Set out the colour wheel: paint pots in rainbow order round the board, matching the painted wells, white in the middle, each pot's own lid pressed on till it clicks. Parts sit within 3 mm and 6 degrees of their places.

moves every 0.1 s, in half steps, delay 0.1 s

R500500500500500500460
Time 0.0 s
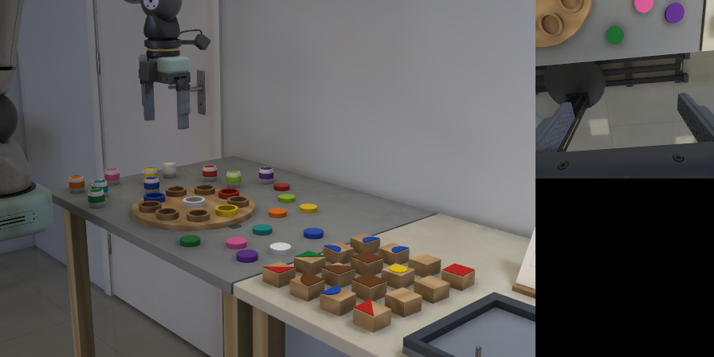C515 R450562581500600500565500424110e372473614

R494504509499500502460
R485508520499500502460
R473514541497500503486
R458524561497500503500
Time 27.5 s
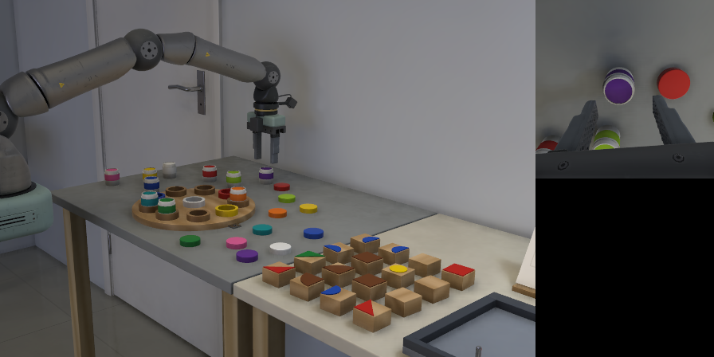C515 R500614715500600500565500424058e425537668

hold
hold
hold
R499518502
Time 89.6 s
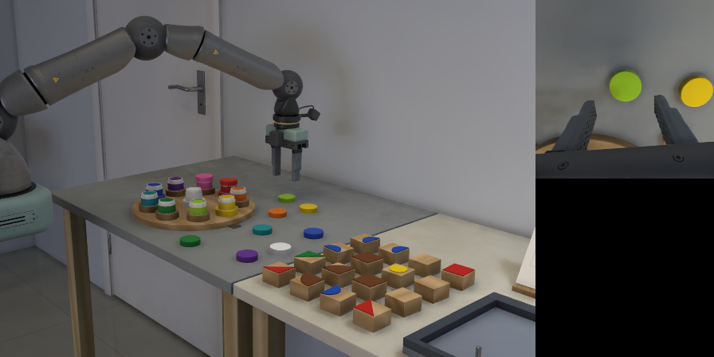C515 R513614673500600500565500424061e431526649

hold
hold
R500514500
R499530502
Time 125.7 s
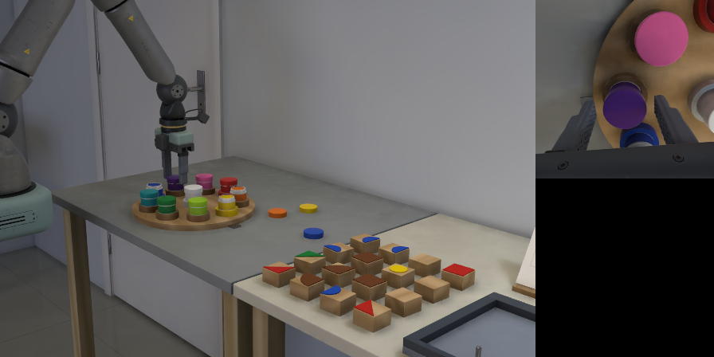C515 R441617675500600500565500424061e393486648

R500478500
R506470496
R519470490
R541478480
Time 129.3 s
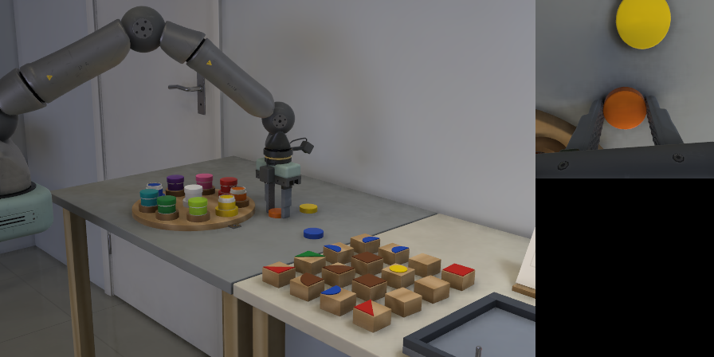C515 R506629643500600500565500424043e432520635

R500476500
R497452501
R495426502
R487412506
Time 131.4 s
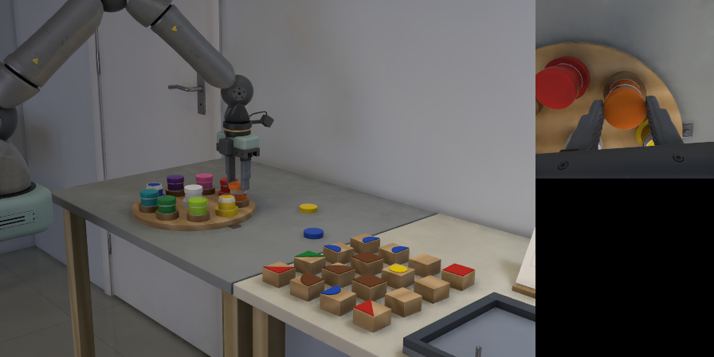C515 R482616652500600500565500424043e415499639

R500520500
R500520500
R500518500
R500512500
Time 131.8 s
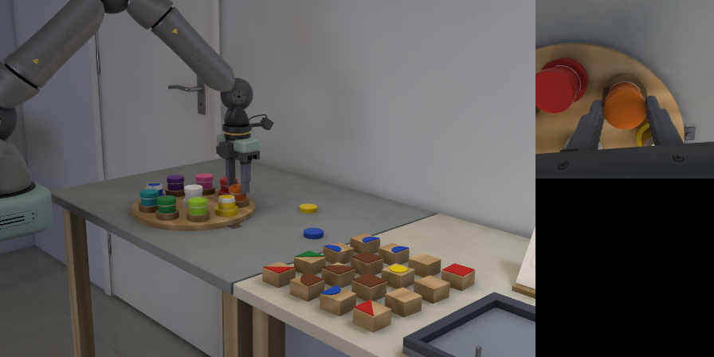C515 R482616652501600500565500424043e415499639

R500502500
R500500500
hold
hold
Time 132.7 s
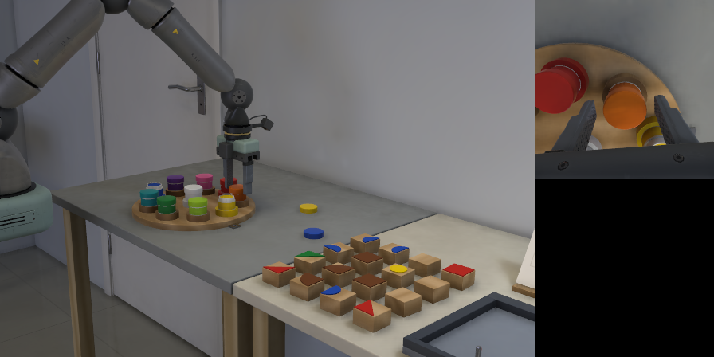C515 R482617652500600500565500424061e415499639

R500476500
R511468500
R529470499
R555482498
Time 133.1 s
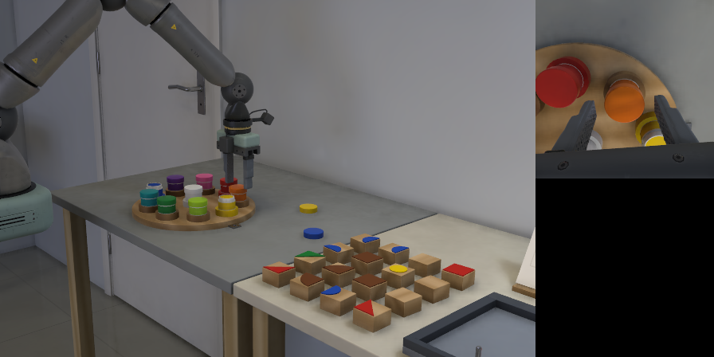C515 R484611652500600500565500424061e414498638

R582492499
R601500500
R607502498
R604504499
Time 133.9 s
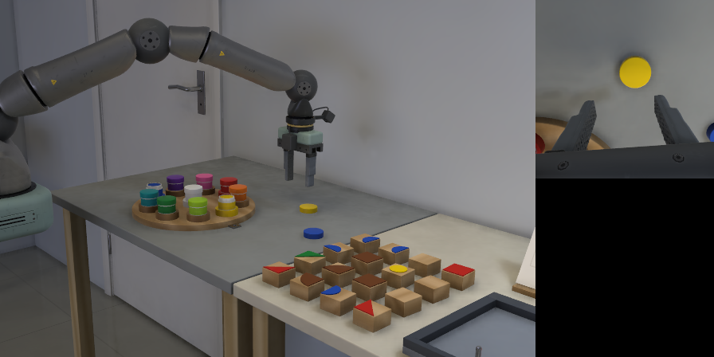C515 R523613652499600500565501424061e437533637

R513508501
hold
R500500500
hold
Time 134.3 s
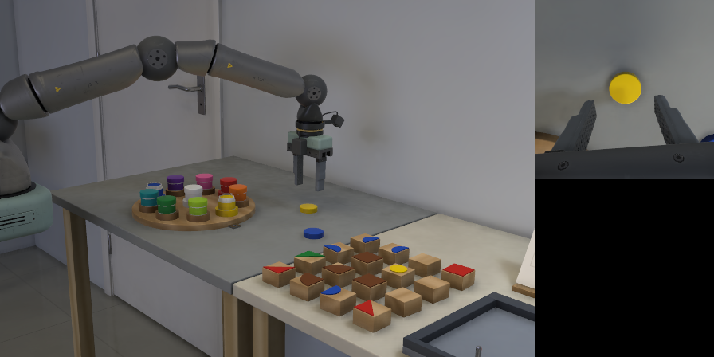C515 R525614652500600500565500424061e438535637

R500508500
R500522500
R500538500
R500552500
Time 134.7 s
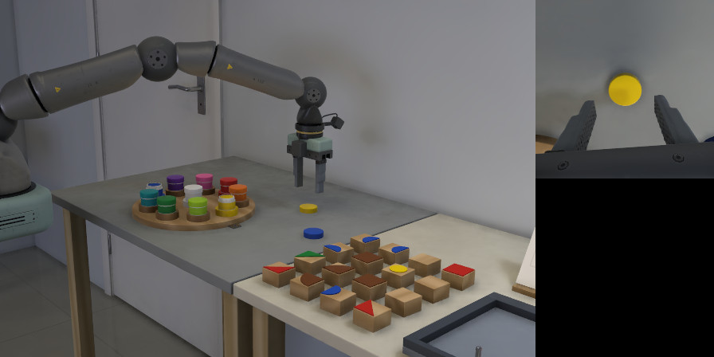C515 R525617652500600500565500424061e439536637

R500554500
R500546500
R500528500
hold
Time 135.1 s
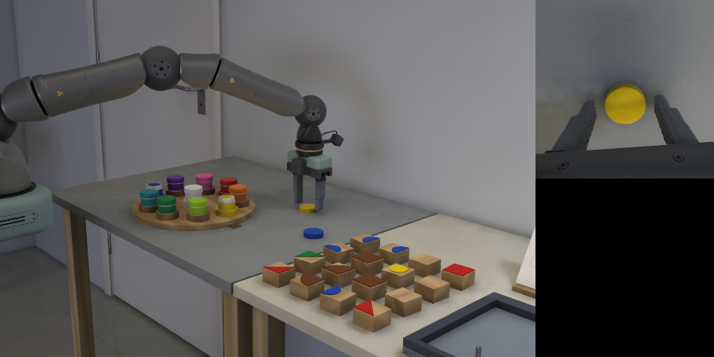C515 R525628652500600500565500424061e440542637

hold
R500500500500500500471
hold
hold
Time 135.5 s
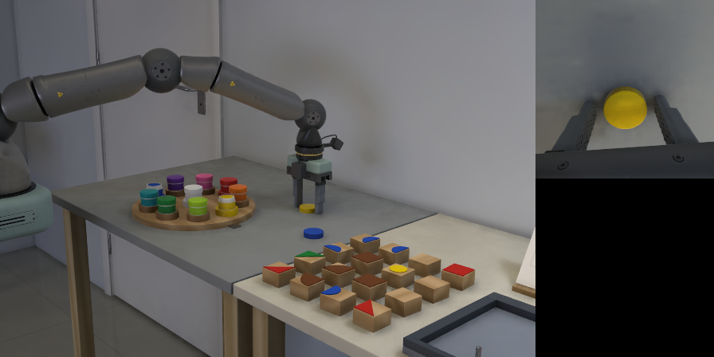C515 R525629652500600500565500424043e440543637

hold
R501496498
R500476500
R500450500
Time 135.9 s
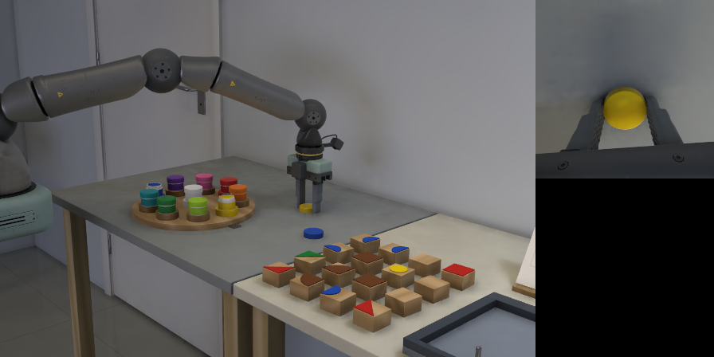C515 R525628652500600500565500424043e440542637

R494422498
R485410494
R457422485
R427446477
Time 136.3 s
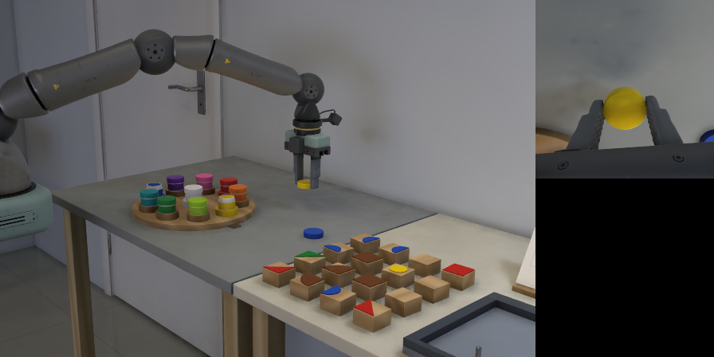C515 R521610650501600500565500424043e435526636

R405470468
R396492464
R394502463
R393500465
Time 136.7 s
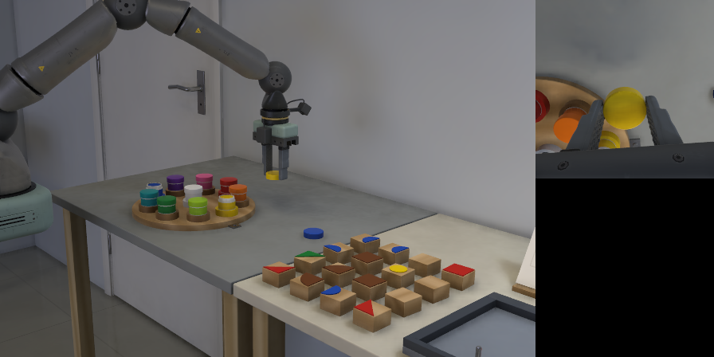C515 R499606643501600501565500424043e420503633

R396500464
R403502467
R428502475
R457500485
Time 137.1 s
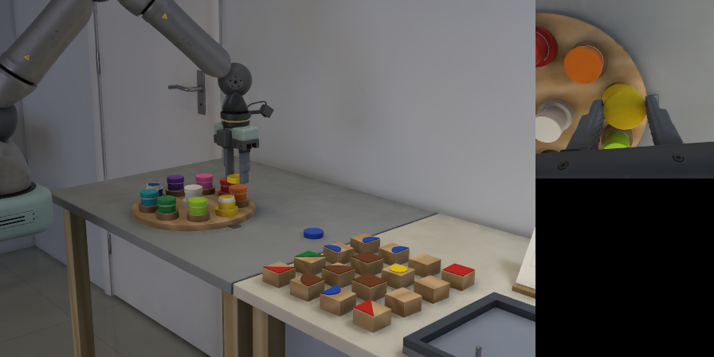C515 R479606636501600501565500424043e408491629

R480500492
hold
hold
hold
hold
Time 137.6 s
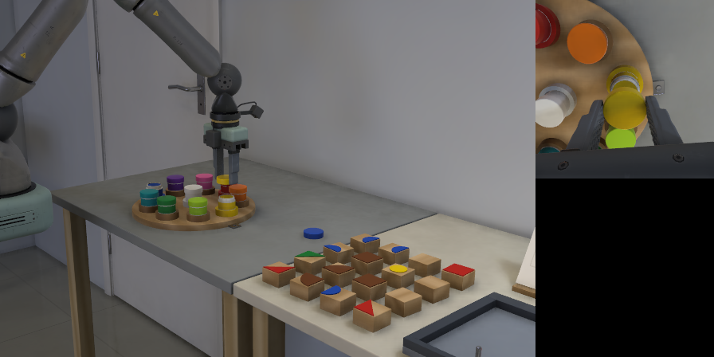C515 R476606635500600500565500424043e407490629

R500520500e511510511
R500540500
R501540503
R500530500
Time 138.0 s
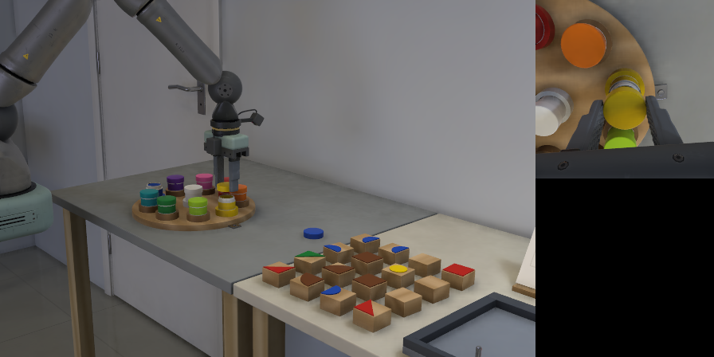C515 R476612635500600500565500424043e410492630

R500522500
R500520500
R500520500
R500520500
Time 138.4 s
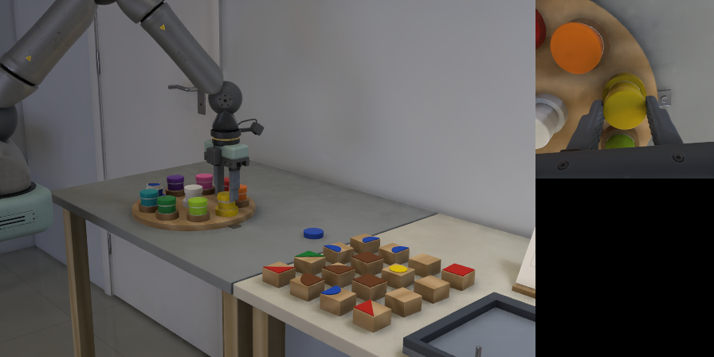C515 R476617635500600500565500424043e412494631

R500518500
R500516500
R500508500
R500502500
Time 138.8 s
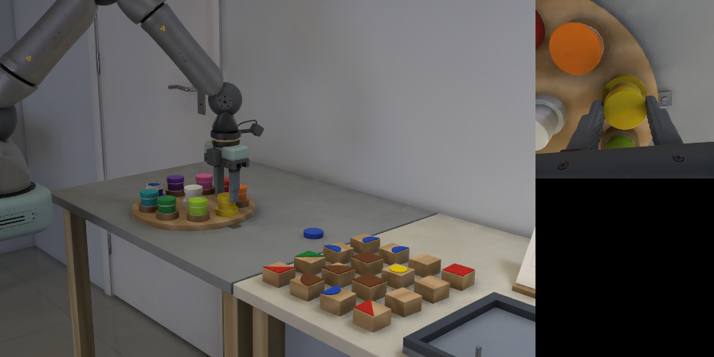C515 R476617635500600500565500424043e412494631

R500500500
hold
hold
R500500500500500500518
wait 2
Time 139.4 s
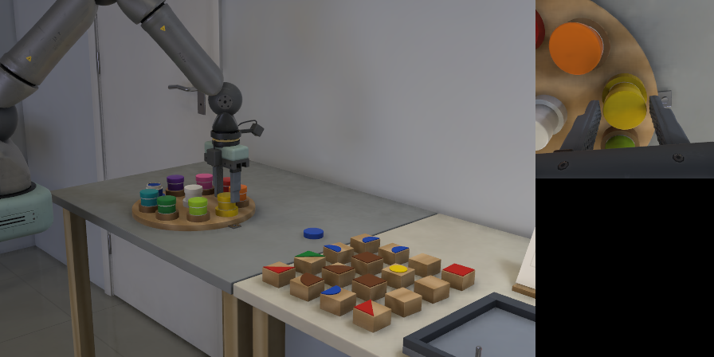C515 R476617635500600500565500424061e412494631

hold
R500490500
R500476500
R509468495
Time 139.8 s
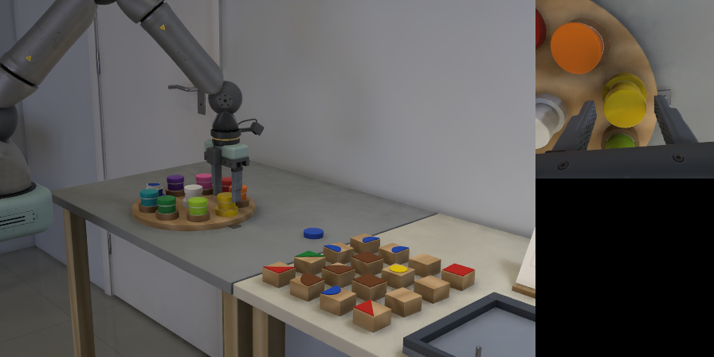C515 R476614635500600500565500424061e411493630

R525470486
R548482472
R574492457
R591500446
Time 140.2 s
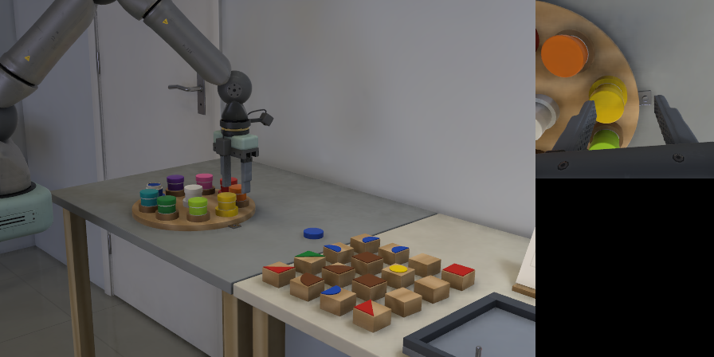C515 R484610630500600500565500424061e412494629

R596502444
R596502444
R596500444
R593504447
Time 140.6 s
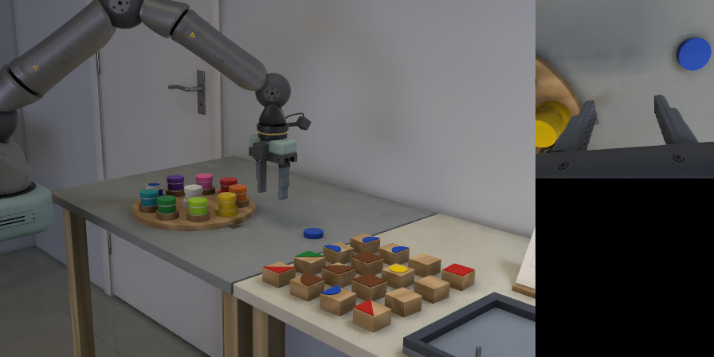C515 R508610616500600500565501424061e428510621

R589510450
R576518457
R551522471
R528518485
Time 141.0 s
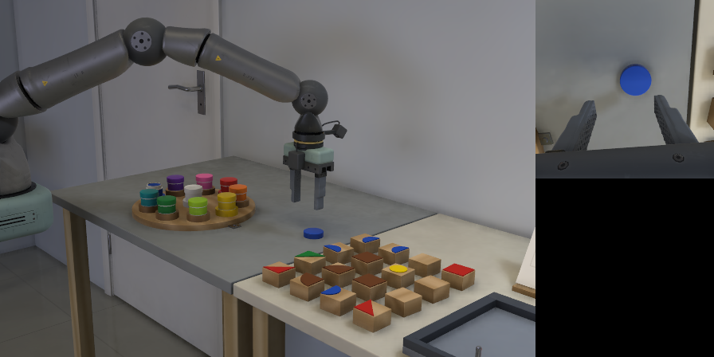C515 R524613607499600500565501424061e438528615

R513508494
hold
hold
hold
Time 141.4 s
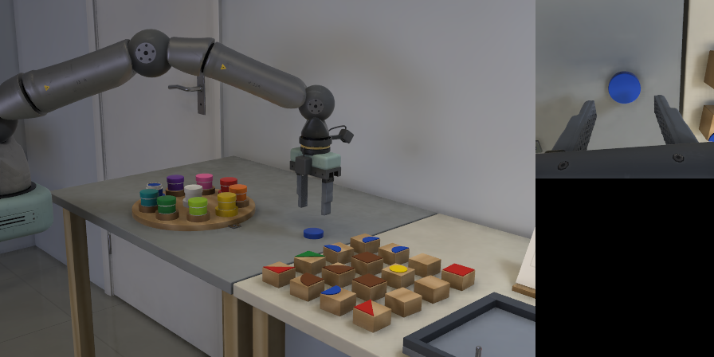C515 R525614606500600500565500424061e439531615

R500514500
R500530500
R502548501
R499556502
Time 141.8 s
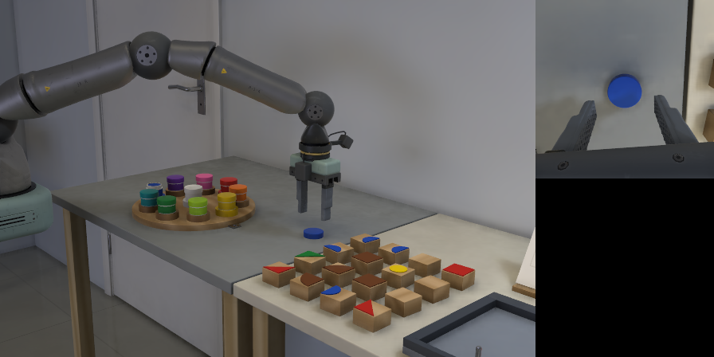C515 R525620606500600500565500424061e440534615

R499550502
R500536500
R500520500
R500506500
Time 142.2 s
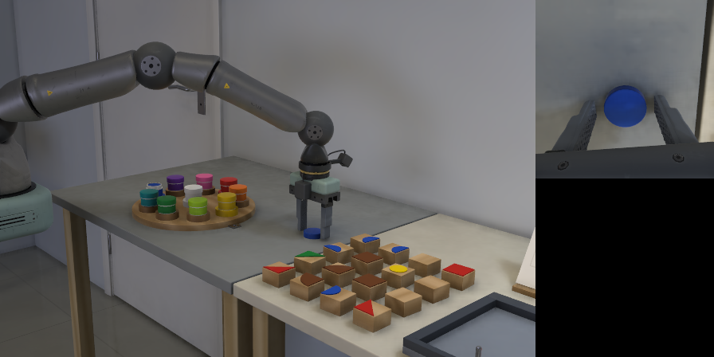C515 R525629607500600500565500424061e441538615

hold
R500500500500500500471
hold
hold
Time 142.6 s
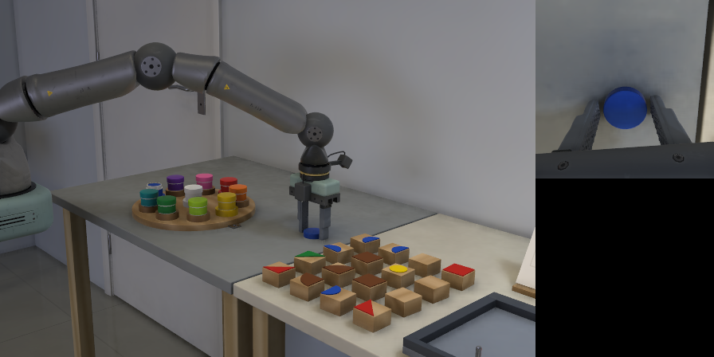C515 R525629607500600500565500424043e441538615

hold
R500496500
R500476500
R500452500
R497426501
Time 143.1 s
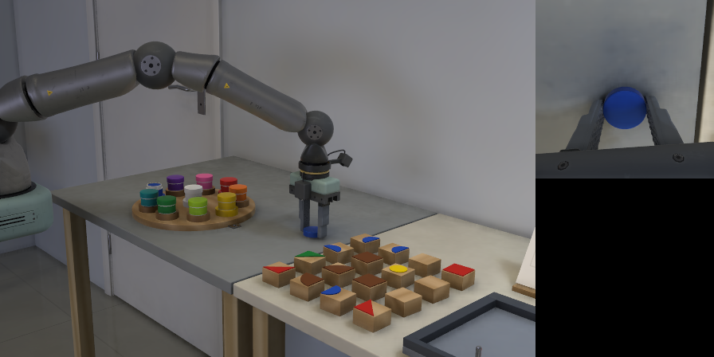C515 R525625607500600500565500424043e440535615

R489414506
R463422522
R438442535
R419468545
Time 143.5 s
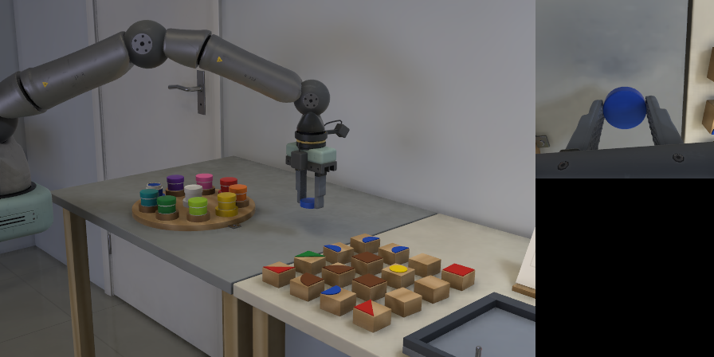C515 R520609610501600500565500424043e433518618

R408490551499500502500
R405500554
R405500554
R405500554
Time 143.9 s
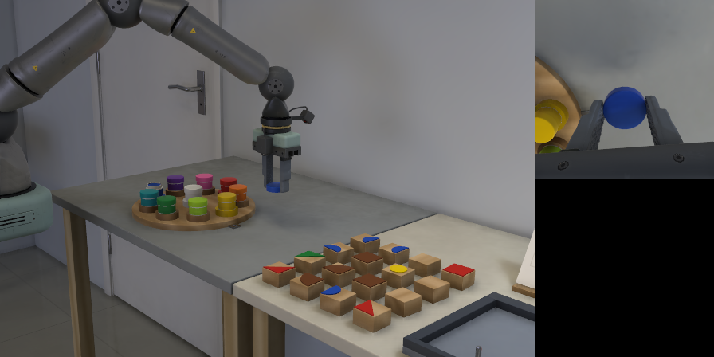C515 R502606620501600500565499424043e423504623

R405500554
R405500552
R405500552
R405500554
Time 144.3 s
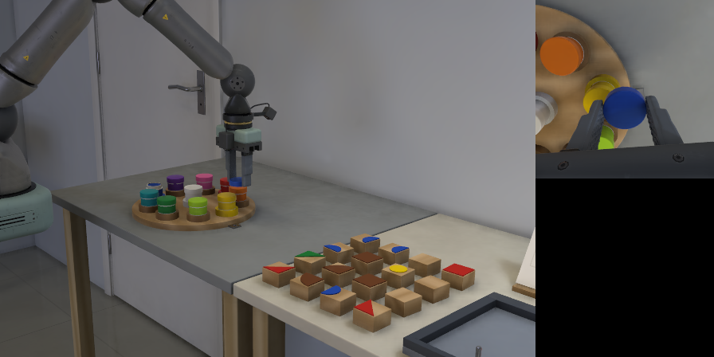C515 R479606633500600500565500424043e407490629

R405500554
R407500553
R407500553
R405500552
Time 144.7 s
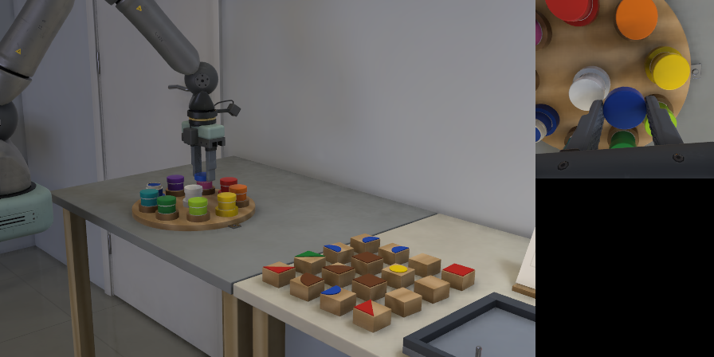C515 R458606645500600500565500424043e394482633

R405498552
R410500552
R418500547
R439500534
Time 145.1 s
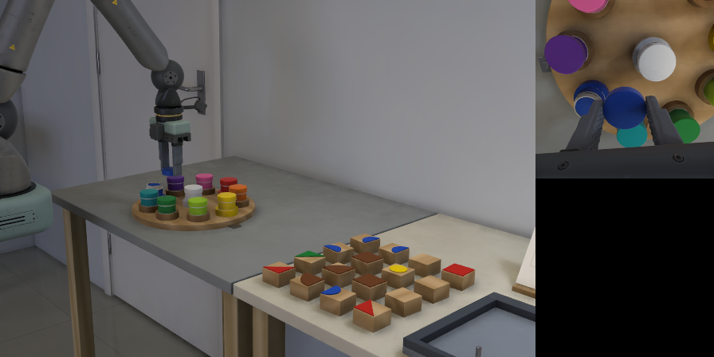C515 R437606657500600500565500424043e382477635

R463500522
R482500512
hold
hold
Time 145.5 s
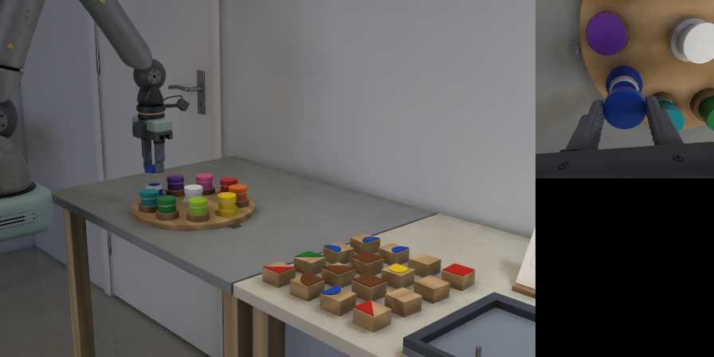C515 R430606661500600500565500424043e380477635

hold
R502520501
R502538501
R500540500
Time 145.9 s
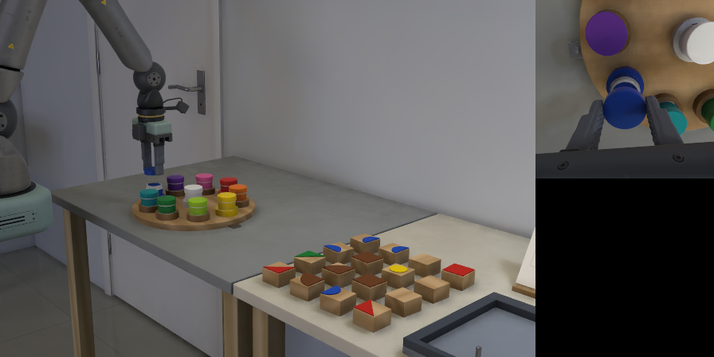C515 R430610661500600500565500424043e383478637

R498530499
R500522500
R502520501
R500520500
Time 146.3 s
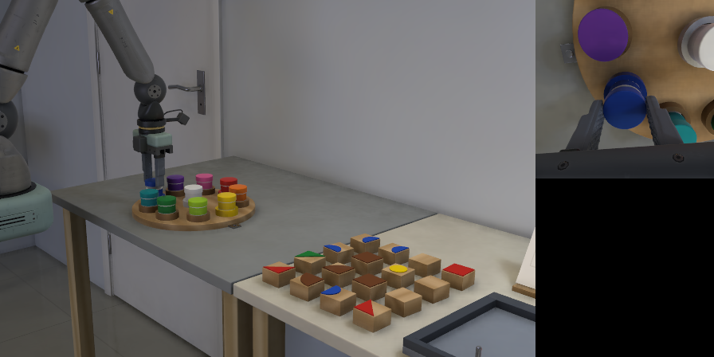C515 R430616661500600500565500424043e387481640

R500520500
R500516500
hold
R500508500
R500502500
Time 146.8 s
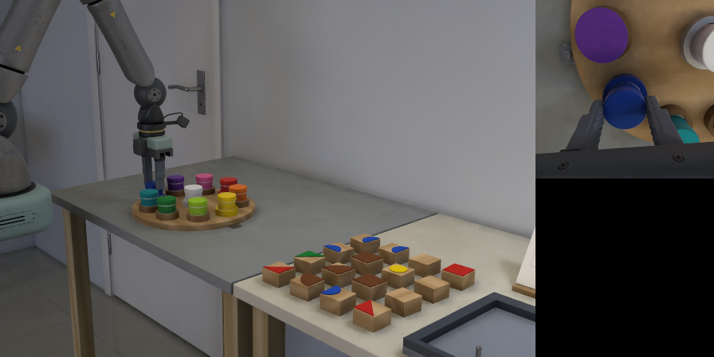C515 R430617661500600500565500424043e388481640

R500500500
hold
hold
R500500500500500500518
hold
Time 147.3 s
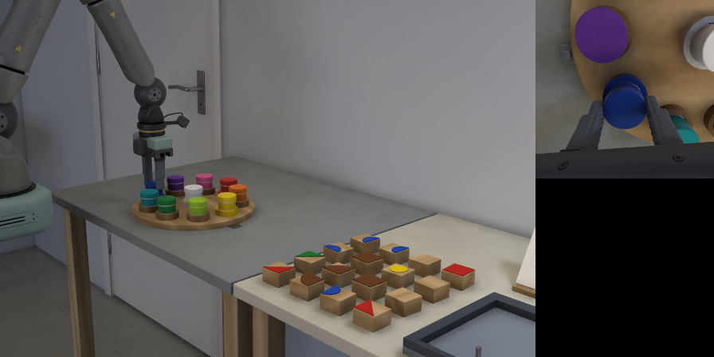C515 R430617661500600500565500424048e388481640

hold
hold
R500490500
R500474500
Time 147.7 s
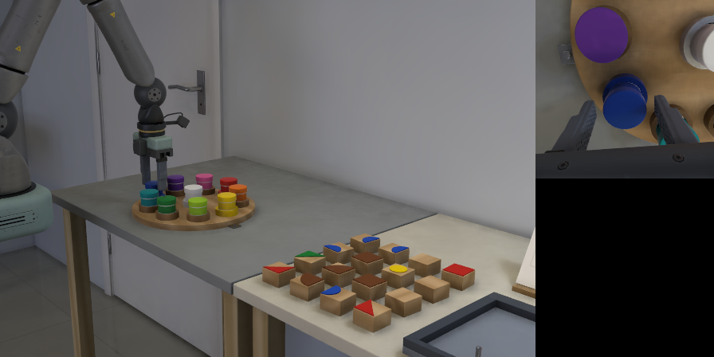C515 R430616661500600500565500424061e387480640

R500454500
R500432500
R500418500
R500416500
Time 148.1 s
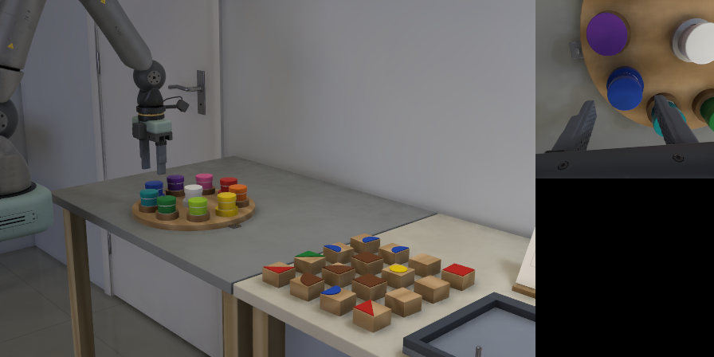C515 R430602661500600500565500424061e377475633

R500428500
R500446500
R500468500
hold
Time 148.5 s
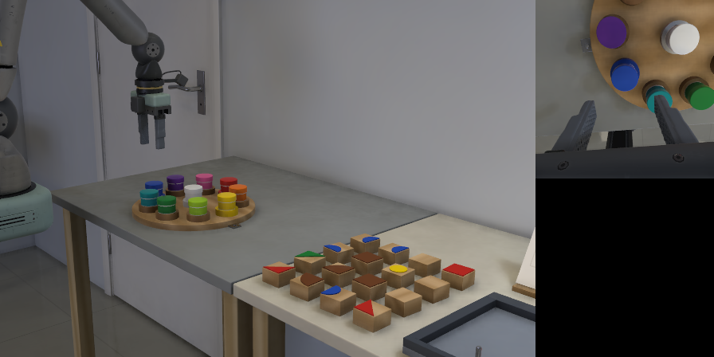C515 R430589661500600500565500424061e369473628

hold
hold
R500500500
hold
